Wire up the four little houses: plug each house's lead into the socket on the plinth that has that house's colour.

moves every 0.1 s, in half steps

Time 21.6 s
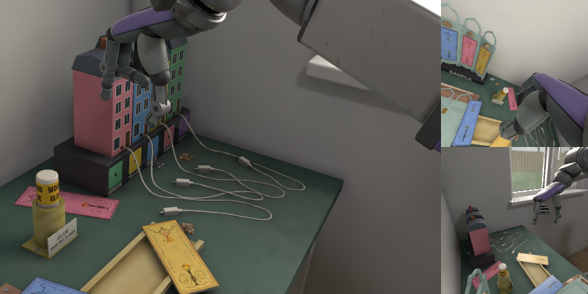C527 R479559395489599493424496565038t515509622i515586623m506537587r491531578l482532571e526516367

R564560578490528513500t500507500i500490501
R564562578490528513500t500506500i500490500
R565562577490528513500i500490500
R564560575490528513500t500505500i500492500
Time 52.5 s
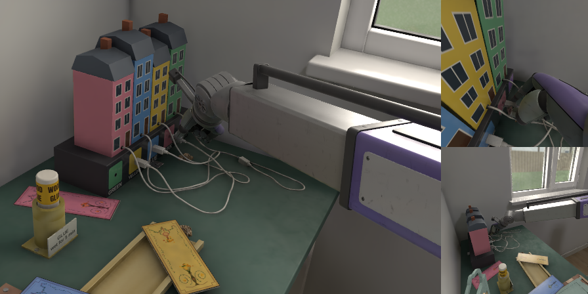C527 R489622501446582520545507589000t514540622i516562622m507533570r492528564l483531556e518577443

Rt504519491i503484495
Rt503520490i503481494
R497498500500502500500t505531483i506468487m500500501r499501500l501500502
R493498499500506500500t508541470i509455475
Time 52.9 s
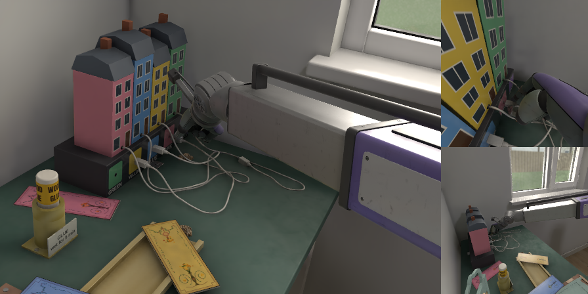C527 R489622501446582521546507589000t514542621i516562622m507533570r492529564l483531557e518577443

R487500499500508500500t508539474i509458478r499501499l501500501
R484500499500510500500t510542470i510455474m500500499r500500498
R484500499500510500500t509541470i510454474
R484500499500510500500
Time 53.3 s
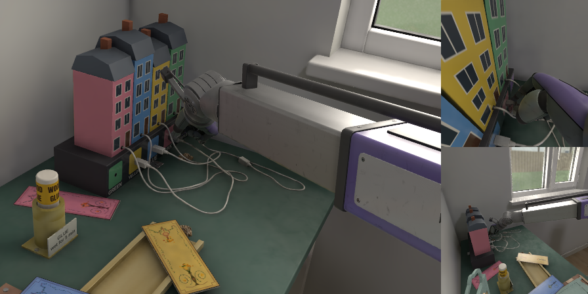C527 R487622501448582524552508585000t513544621i515564622m507533570r492529564l483531557e514577443

R483502497500510500500
R480502498500508500500
R479504499500506500500
R477504500
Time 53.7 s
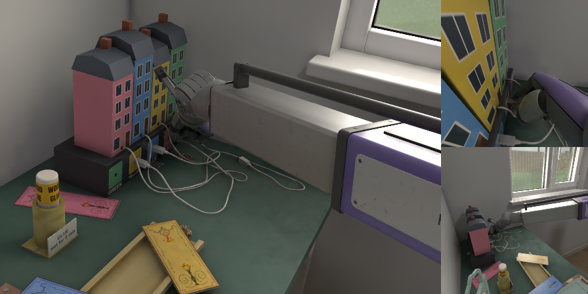C527 R486622501450582528557507582000t511548619i515567623m506533570r492529564l483531557e510577442

R479506502t511535473i511450473
hold
R482504502
hold
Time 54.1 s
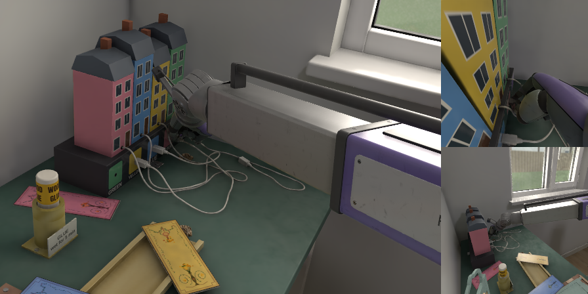C527 R485622501450582528558507581000t510549617i515568623m506533570r492529564l483531557e509577442

R483504503501496501500
Rt512533476
hold
R484504502t511530479i510450476
R490504502t510525484i508456481
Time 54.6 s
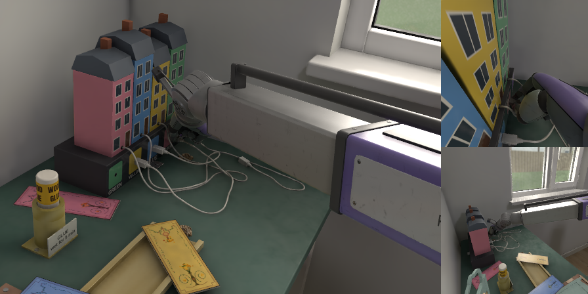C527 R485622501450582528557507582000t510549617i515569623m506533570r492529564l483531557e509577442

R494502500t509522488i507460485
R499500499t509519489i507463487
R501500499t508518491i505466489
R501500499t507518491i505468490
